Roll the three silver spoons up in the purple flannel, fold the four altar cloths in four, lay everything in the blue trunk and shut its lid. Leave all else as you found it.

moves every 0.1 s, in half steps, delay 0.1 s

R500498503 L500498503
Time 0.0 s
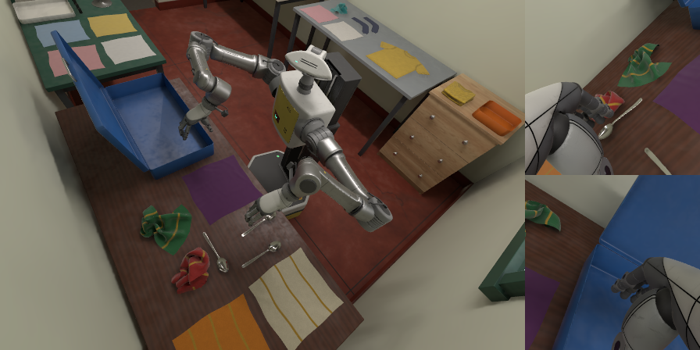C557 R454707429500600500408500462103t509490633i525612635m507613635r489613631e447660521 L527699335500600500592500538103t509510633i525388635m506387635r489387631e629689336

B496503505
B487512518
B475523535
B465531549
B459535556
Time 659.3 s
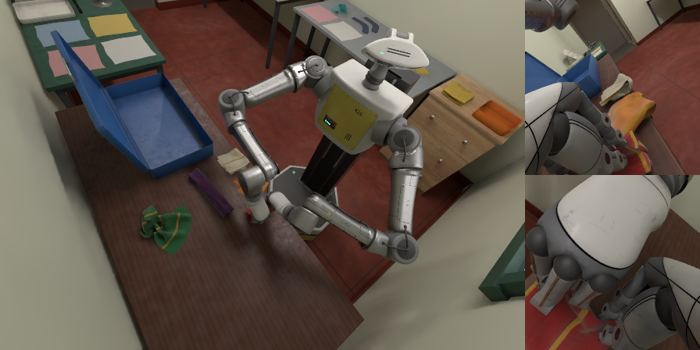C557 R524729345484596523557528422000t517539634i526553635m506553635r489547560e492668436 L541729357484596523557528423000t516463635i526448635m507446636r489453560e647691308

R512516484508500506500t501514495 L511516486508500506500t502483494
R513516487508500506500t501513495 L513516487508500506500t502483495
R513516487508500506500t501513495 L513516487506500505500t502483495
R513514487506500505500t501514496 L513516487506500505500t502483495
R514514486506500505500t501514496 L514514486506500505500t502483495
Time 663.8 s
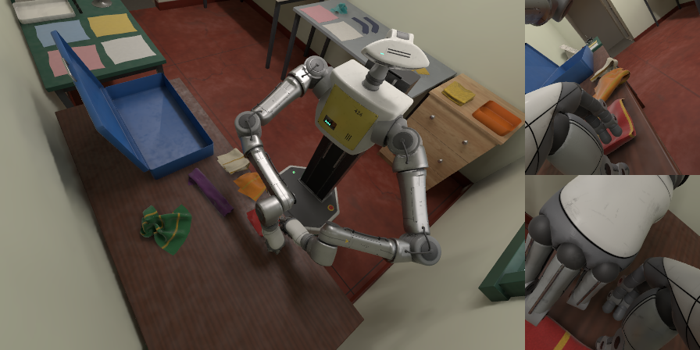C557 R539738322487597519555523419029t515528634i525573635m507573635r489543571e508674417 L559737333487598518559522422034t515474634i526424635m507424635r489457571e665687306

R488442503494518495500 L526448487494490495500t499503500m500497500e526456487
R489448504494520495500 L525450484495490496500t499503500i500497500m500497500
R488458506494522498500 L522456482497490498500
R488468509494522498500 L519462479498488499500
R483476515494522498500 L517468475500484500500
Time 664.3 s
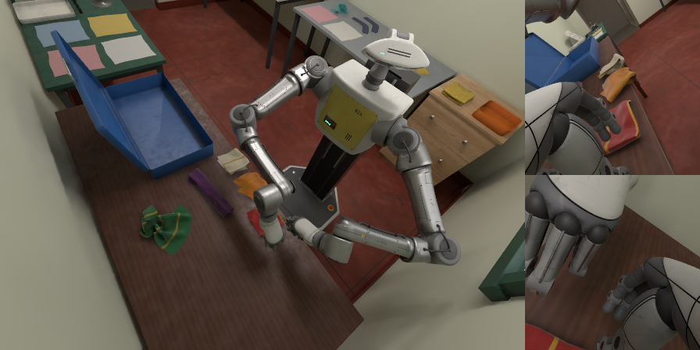C557 R536726323493599515540516410029t515528634i525573635m507573635r489543571e502670422 L565725328488598513567517427041t514478634i526420635m507420635r489457571e673677304

R480480522495524496500 L514470473500482500500
R476482530497526498500 L512472471500480500500
R473484535496526499500 L512474469500478500500
R469486539496528499500 L510476467500476500500
R465488544496530499500e473504547 L508478463500474500500
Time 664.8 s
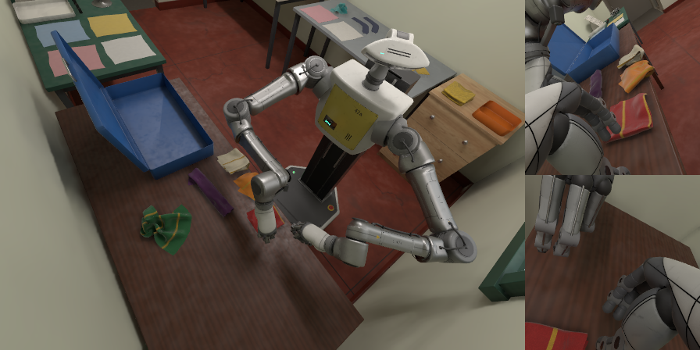C557 R530722330498599511518512402029t515528634i525573635m507573635r489543571e495672432 L568719319486598511579518441041t514478634i526420635m507420635r489457571e681671304

R464490548496530499500 L507482462500472500500
R462492552497532500500 L504484460500472500500
R466496547497528500500 L502486466500474500500
R481498528500516500500 L501492483
L501496496
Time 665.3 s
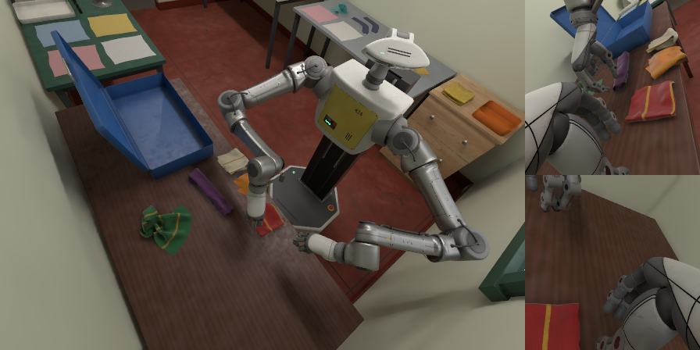C557 R522720340501600508494508401029t515528634i525573635m507573635r489543571e490674444 L569715310484598508590518460041t514478634i526420635m507420635r489457571e686667305

L502498501497500500500
hold
hold
L499498504500500500500
hold
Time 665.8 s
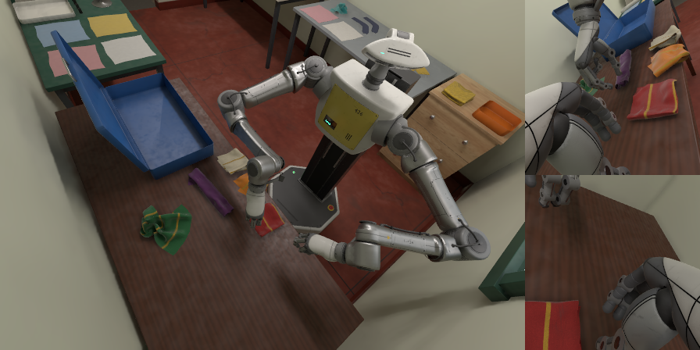C557 R522720340501600509494509401029t515528634i525573635m507573635r489543571e490674443 L569715310484598507590518460041t514478634i526420635m507420635r489457571e686667305

hold
L499498504
hold
hold
hold
R487500507499502502500t500499500i500501500m500501500 L467502500498500496500
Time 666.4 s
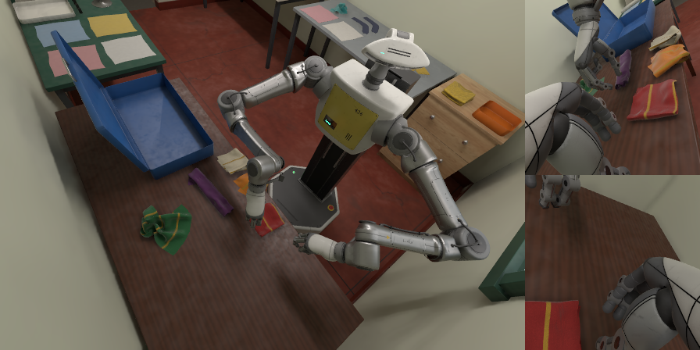C557 R522720340501600509494509401029t515528634i525573635m507573635r489543571e490674443 L569715310484598507590518460041t514478634i526420635m507420635r489457571e686667305

R474502513499506502500 L437506496498500493500
R465504516498508499500t500498500i500502500m500502500 L420508498496500492500
R465504516498508499500i500501500m500501500 L420508498495500493500
R468502515500508500500t500498500i500501500m500501500 L423506498495500493500
R470500515499508502500i500501500m500501500 L424506496495498493500
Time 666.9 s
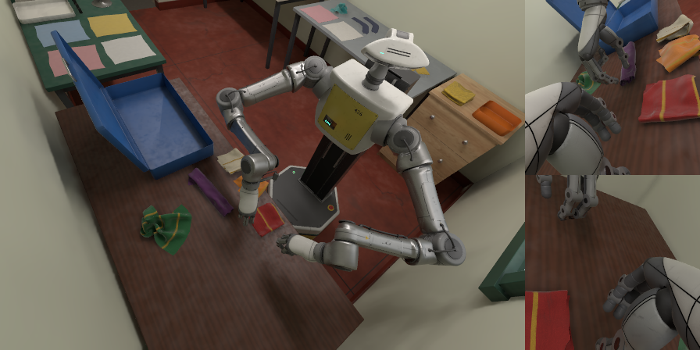C557 R514721343501600508487508401033t515526634i525575635m507575635r489543571e488675448 L551718309491599505591511459041t514478634i526420635m507420635r489457571e665673301

R468500515499508502500i500502500 L424506496495498493500
R466502517500506500500t500499500i500501500m500501500 L423508498495500493500
R468502515500506500500t500498500i500501500m500502500 L423508498495500493500
R468502515498508499500i500501500 L424508496495500493500
R468502515497508500500 L422506495495500493500
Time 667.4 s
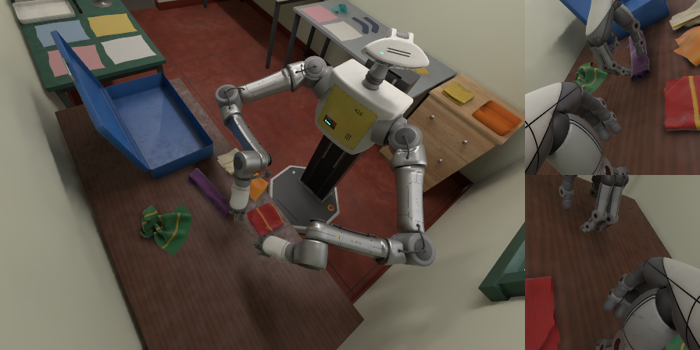C557 R505722346502600508481508402037t514524634i526577635m507577635r489543571e486675454 L531720307498600502591503459041t514478634i526420635m507420635r489457571e641675302

R468502515499508502500t500499500i500501500m500501500 L424506496495500493500e404490516
R469502514499506502500t500499500i500502500m500501500 L424506496495498493500
R468502515500506500500t500499500i500501500e494494513 L424508496495498493500
R468502515500508500500t500498500i500502500m500501500e494494513 L424508496495500493500
R469502514500508500500i500501500m500501500 L428506497495500493500
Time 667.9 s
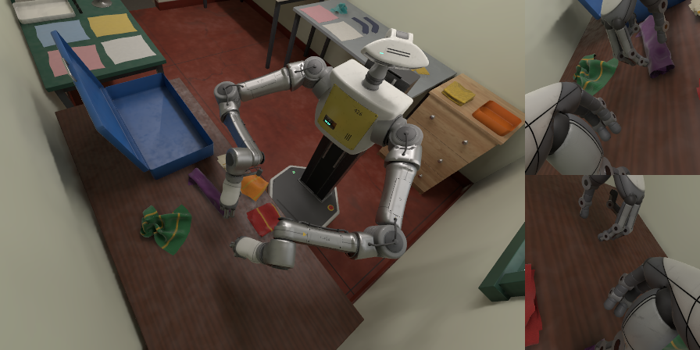C557 R497723350502600507475507404040t514523634i526579635m507579636r489543571e485674458 L510723305505600499591495459041t514478634i526420635m507420635r489457571e616673308

R481500508 L456504498
R495498503 L484498500
R504496501499500502500
hold
hold
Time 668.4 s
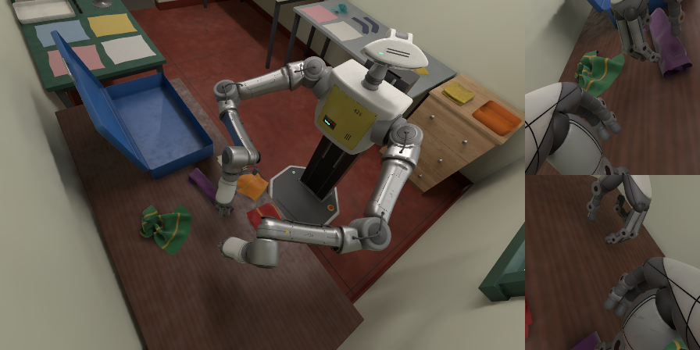C557 R494723351501600506473507404041t514522634i526580635m507580636r489543571e484674460 L505723305507600497591493460041t514478634i526420635m507420635r489457571e609671311

hold
hold
L503498500
L504498498
hold
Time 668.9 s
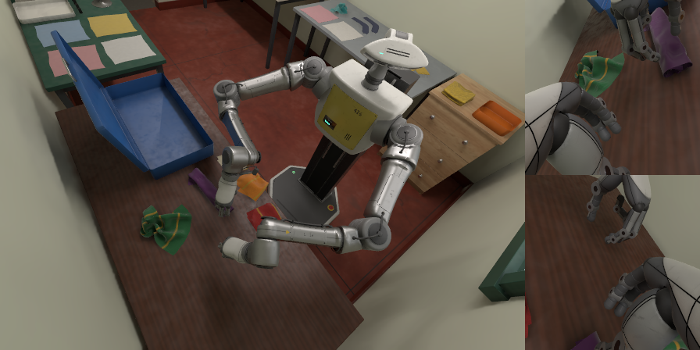C557 R494724351501600506473507404041t514522634i526580635m507580636r489543571e484674460 L505724304506600497591493460041t514478634i526420635m507420635r489457571e609671311

hold
hold
B502499499
B510496495
B521493489
B531489483
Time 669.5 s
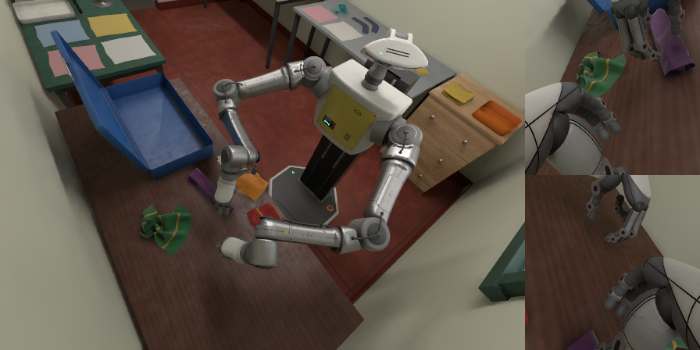C557 R490723351501600506471506404041t514522634i526580635m507580636r489543571e480674460 L500723305506600497591493458041t514478634i526420635m507420635r489457571e603672310

B538485478
B543483476
B544483475
B543484476
B538485479
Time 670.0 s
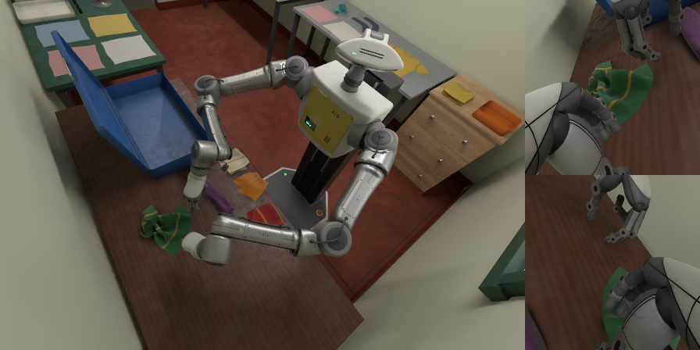C557 R459724355502600506463507407041t514522634i526580635m507580636r489543571e460674465 L464724308506600496587493451041t514478634i526420635m507420635r489457571e570672305

B531488483
B522492488
R506496502 B512496493
hold
hold
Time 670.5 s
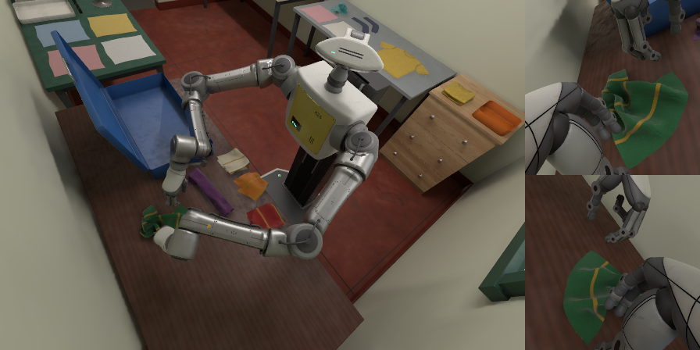C557 R445724358503600506460507409041t514522634i526580635m507580636r489543571e450674468 L449724311506600496585493448041t514478634i526420635m507420635r489457571e554671303

hold
hold
hold
hold
hold
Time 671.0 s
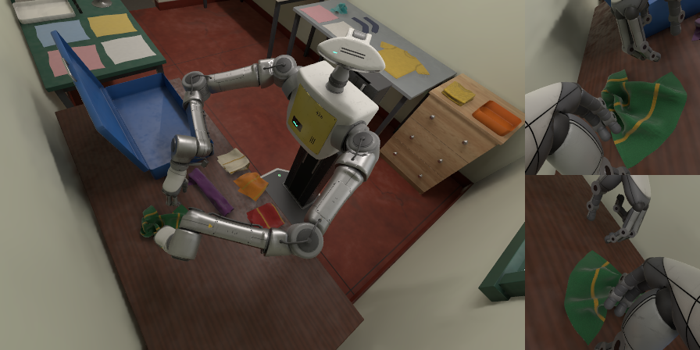C557 R445724358503600506460507409041t514522634i526580635m507580636r489543571e451675468 L449724311506600496585493447041t514478634i526420635m507420635r489457571e554672304

hold
hold
hold
R500526503 L498526503
R501552506501500498500 L492552504498500499500
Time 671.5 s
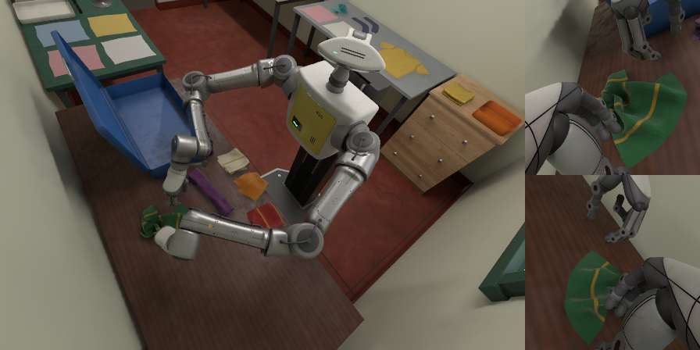C557 R445725358502600506460507409041t514522634i526580635m507580636r489543571e451676468 L449725311506600496585493448041t514478634i526420635m507420635r489457571e554672304

R501562506 L491562505
R499552504503500500500 L491552505
R502544504 L496542505498500499500
R503534502 L500534503
R502528501501500498500 L500528503498500499500
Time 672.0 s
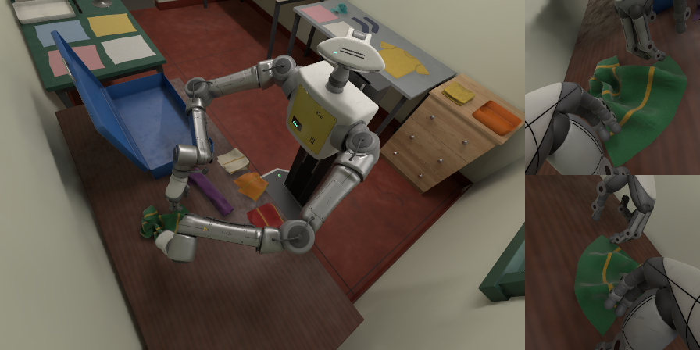C557 R445739359503600508460509409041t514522634i526580635m507580636r489543571e453683468 L447739312508600496585491448041t514478634i526420635m507420635r489457571e550678309

R502522501 L502522501
R503518500 L502516501498500499500
R503512500502500501500 L503512502498500499500
R502506501
R502500501 L503500502
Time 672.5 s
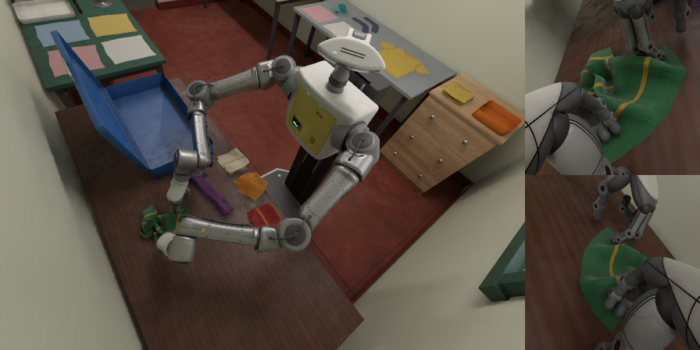C557 R445744359504599509460510409041t514522634i526580635m507580636r489543571e454685467 L447744312509599495585490448041t514478634i526420635m507420635r489457571e549680311

hold
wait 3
L504496501
hold
hold
hold
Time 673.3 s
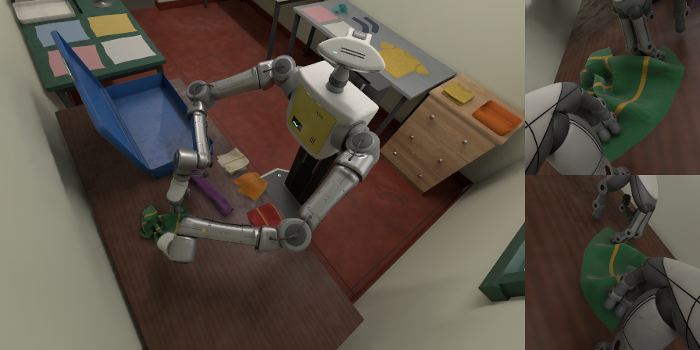C557 R445744359504599509460510409041t514522634i526580635m507580636r489543571e454685467 L447743312509599494585490448041t514478634i526420635m507420635r489457571e549680311

hold
R502500501 L503502502
L503504502
R502502501 L503504502
L503506500
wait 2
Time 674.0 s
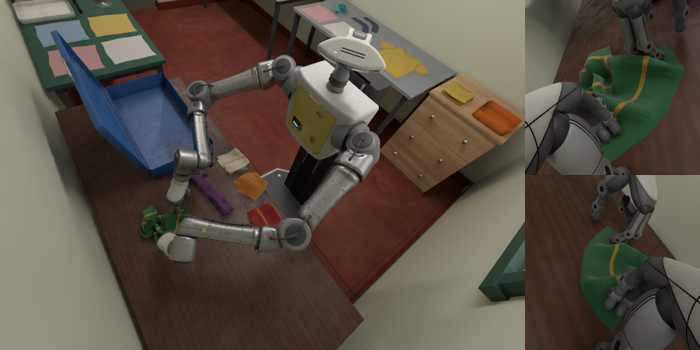C557 R445744359504600509460510409041t514522634i526580635m507579635r489543571e454685467 L447744312508600495585490448041t514478634i526421635m507421635r489457571e549681311

Li500500501
L504504501
Li499499501m500499501
Rm500501500
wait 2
R506502499501502498500 L509504495498498499500i500498500
R512500494 L523504487498496499500
R516500490 L533504480498492499500
